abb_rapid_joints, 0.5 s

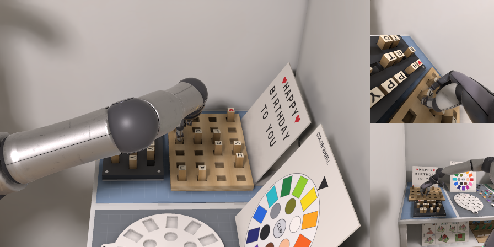R joints 123 40 41 90 -40 -33 -36, 564 -112 41, 0 1 -100, 60 80 1, 6, tips 13 25 105, 13 52 106, 5 37 63, -8 34 55. Torso joints 647. Base. Camera -194 -986 927, 53 60 -60, 77 -64 4
MoveAbsJ [122.9,39.9,41.0,89.6,-40.0,-32.7,-35.8], vmax, fine, tool0;
g_MoveTo 6.0;
Set_thumb [12.8,25.5,105.0];
Set_index [13.3,51.6,106.0];
Set_middle [5.4,36.5,62.7];
Set_ring [-8.4,33.9,55.4];
Set_torso [646.8];
Set_base [0.0,0.0,0.0];

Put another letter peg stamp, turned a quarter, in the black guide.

MoveAbsJ [126.1,40.0,41.4,89.3,-39.2,-36.0,-34.9], vmax, fine, tool0;
g_MoveTo 0.0;
Set_thumb [12.8,33.5,102.8];
Set_index [13.9,44.2,103.8];
Set_middle [5.4,36.7,57.5];
Set_ring [-8.4,33.9,51.1];
Set_base [0.1,0.0,0.0];
